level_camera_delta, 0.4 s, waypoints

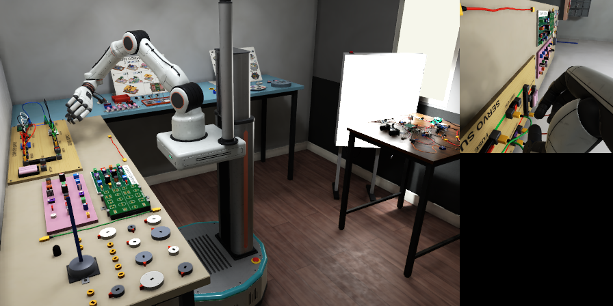R -797 551 1724, -65 58 -49, 60 -1 -80, 2, tips 25 49 154, 26 85 156, 9 61 104, -14 57 93, -30 56 84. Base. Camera 1516, -1 39 92, 100 2 0

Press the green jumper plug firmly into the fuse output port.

R451511550504498496502t500499500i500500500m500500501r500500501l500500501 B500500500
